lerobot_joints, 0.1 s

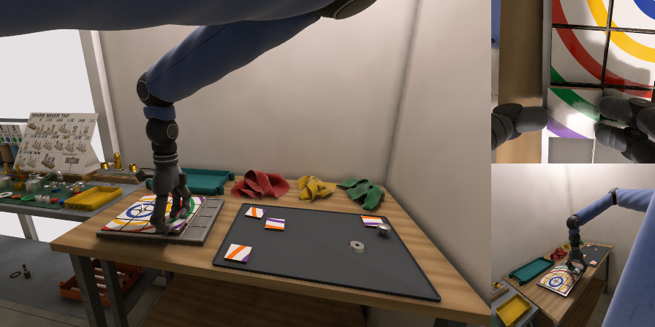R joints 104 29 -113 126 -70 1 158, 576 -81 41, 0 0 -100, 90 44 0, 46, tips 0 -35 159, 15 34 161, -15 34 160. Torso joints 633. Base. Camera 225 -571 390, 79 54 -29, 56 -83 -1
{"j1.pos": 104.0, "j2.pos": 29.5, "j3.pos": -113.0, "j4.pos": 126.4, "j5.pos": -69.9, "j6.pos": 0.6, "j7.pos": 158.3, "grip.pos": 30, "thumb_x.pos": 0.0, "thumb_y.pos": -34.8, "thumb_z.pos": 159.1, "index_x.pos": 15.2, "index_y.pos": 33.5, "index_z.pos": 160.5, "middle_x.pos": -15.2, "middle_y.pos": 33.5, "middle_z.pos": 160.5, "t1.pos": 632.7, "forward.pos": 0.0, "left.pos": 0.0, "turn_left.pos": 0.0}

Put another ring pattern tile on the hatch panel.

{"j1.pos": 103.5, "j2.pos": 29.4, "j3.pos": -113.2, "j4.pos": 126.1, "j5.pos": -69.8, "j6.pos": 0.0, "j7.pos": 158.2, "grip.pos": 20, "thumb_x.pos": 0.0, "thumb_y.pos": -29.9, "thumb_z.pos": 157.1, "index_x.pos": 15.2, "index_y.pos": 30.4, "index_z.pos": 159.5, "middle_x.pos": -15.2, "middle_y.pos": 30.4, "middle_z.pos": 159.5, "t1.pos": 632.7, "forward.pos": 0.0, "left.pos": 0.0, "turn_left.pos": 0.0}
